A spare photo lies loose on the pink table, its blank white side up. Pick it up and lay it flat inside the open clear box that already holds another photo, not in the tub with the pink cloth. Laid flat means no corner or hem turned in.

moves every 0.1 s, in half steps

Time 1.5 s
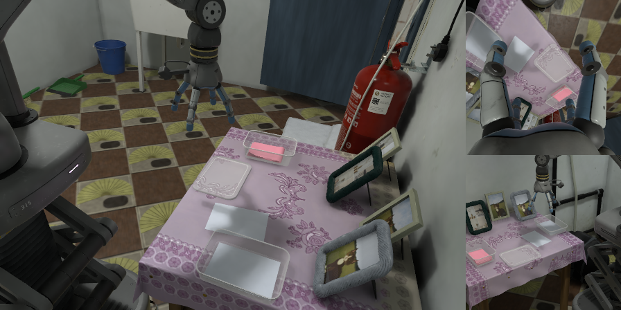C535 R484587415500600500530500595126t500427623i572500623m500572623r428500623e430501384

R499498498t500501500i499500500m500499500r501500500
R501502494t500512500i488500500m500488500r512500500
R507510488
R517526479500498500500t500510499i490500499m500490499r510500499
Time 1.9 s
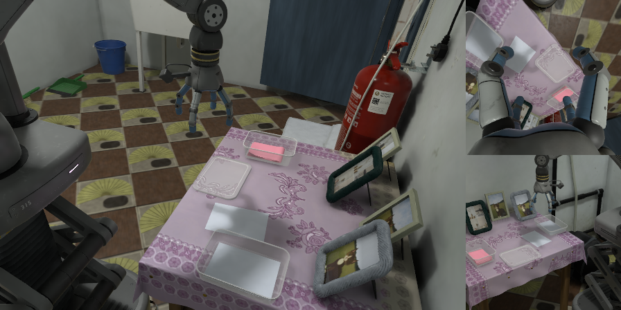C535 R486589414500600500530500595110t500438624i561500624m500561624r439500624e431502383

R529542468500496500500t500507499i490500499m500490499r510500499
R537556458500496500500t500506500i489500500m500489500r511500500
R540566456502494499500t500505500i488500500m500488500r512500500
R540574456t500506500i488500500m500488500r512500500
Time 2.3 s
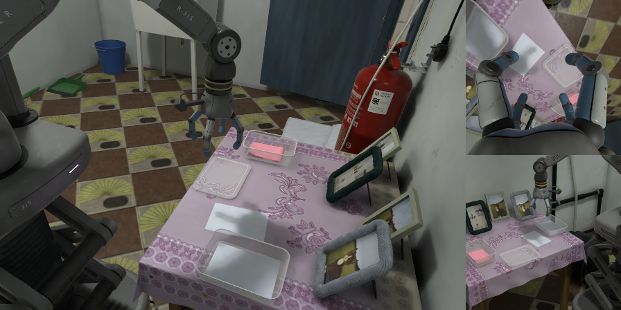C535 R494602405499600501526500597090t500445623i549500623m500549623r451500623e438509382

R540578456499496498500t500507500i488500500m500488500r512500500
R537580458499496498500t500508500i488500500m500488500r512500500
R533582463499496498500t500508500i488500500m500488500r512500500
R526580468501496497500t500509500i488500500m500488500r512500500
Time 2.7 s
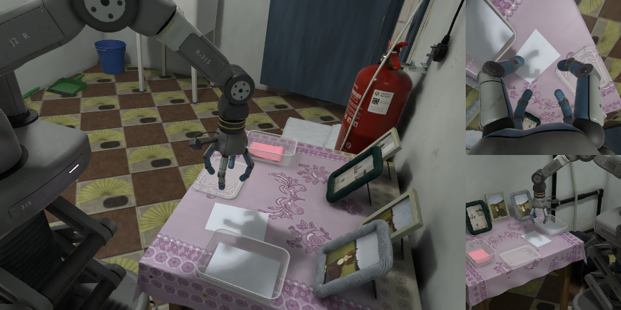C535 R502620397499600500523500597067t500455623i536500623m500536623r464500623e448521380

R522576473t500511500i489500500m500489500r511500500
R515558480t500512500i495500500m500495500r505500500
R509538489500498500500t500512500i496500500m500496500r504500500
R505518494t500503499i494500498m500494498r506500498
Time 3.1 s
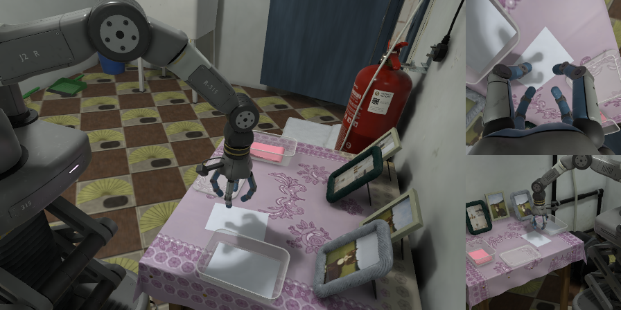C535 R505632394499600500522500598045t500469623i528500623m500528623r472500623e453532378

R501506497t500512496i479500492m500479492r521500492
Rt500504499i494500498m500494498r506500498
Rt500513496i486500494m500486494r514500494
Rt500499502i511500504m500511504r489500504
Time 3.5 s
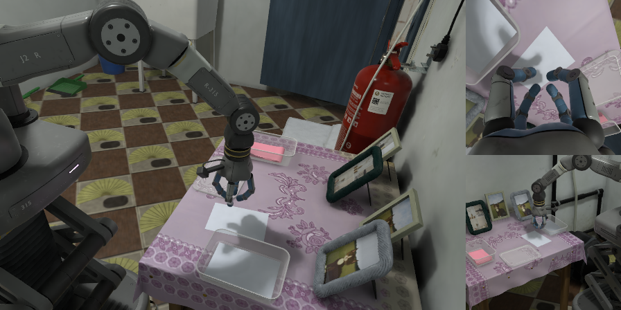C535 R505632393500600500522500598022t500478620i514500618m500514618r486500618e453533378

hold
hold
R496494498
hold
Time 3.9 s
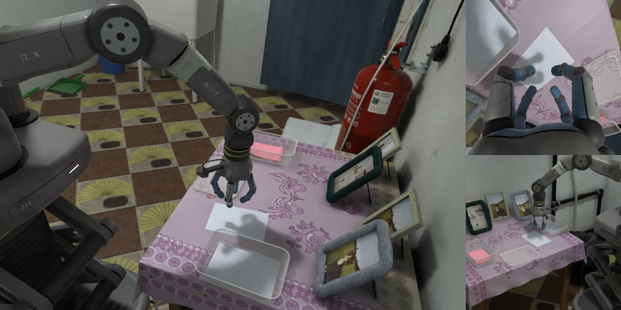C535 R505632393500600500522500598038t500474623i526500623m500526623r474500623e453533378

hold
R500498500
R504506499
R509518499
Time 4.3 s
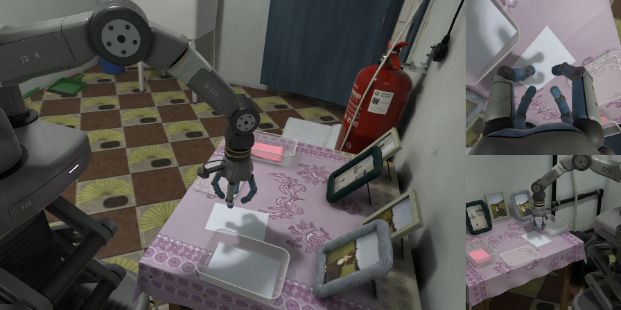C535 R506633393500600500522500598039t500474623i526500623m500526623r474500623e453534378

R518538498
R525552498
R525556498
R521552498
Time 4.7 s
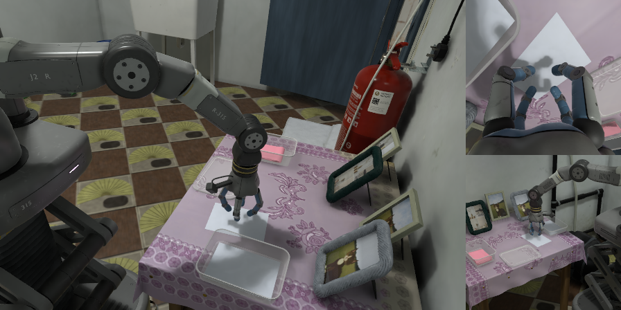C535 R511644393499600500522500598039t500474623i526500623m500526623r474500623e456547378

R511542498
R502532499
R498522501
R498516501
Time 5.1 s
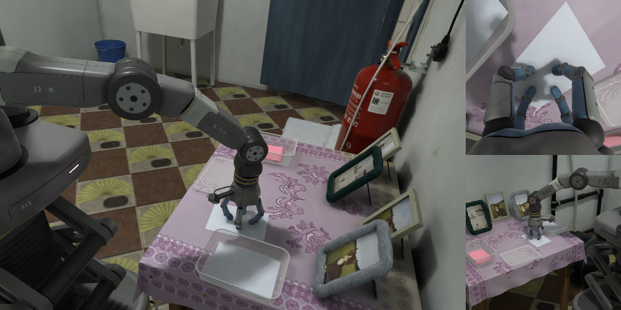C535 R512651393500600500522500598039t500474623i526500623m500526623r474500623e456558378

hold
hold
R485508503500502500500
R471508507t500499501
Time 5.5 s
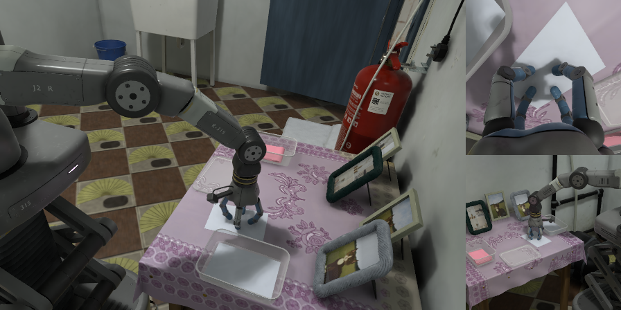C535 R511651394501600500522499597039t500474623i526500623m500526623r474500623e456557378

R450508515500504500500i500500501r500500501
R433508519m500500501
R424506520499504503500
R423506521499506503500
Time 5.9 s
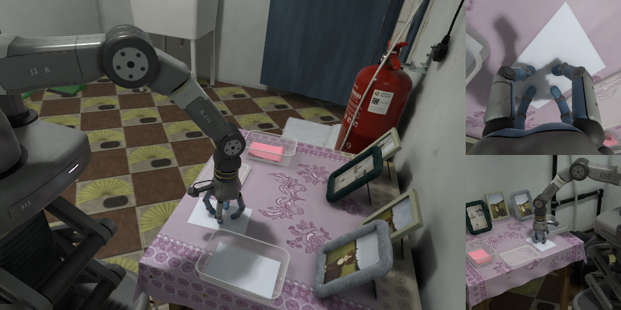C535 R499650398500600500525500597039t500474623i526500623m500526623r474500623e454545382

R423506521501506502500
R423506521501506502500
R424506520i501500501r499500500
R427504521498504501500t500498500
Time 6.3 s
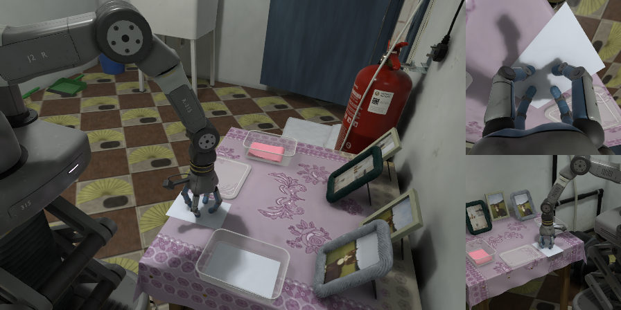C535 R484650402501600500529499596039t500474623i526500623m500526623r474500623e451536386

R441504516498504501500
R458502509t500499500m500501500
R475490502501502502500
R484476501t500501500
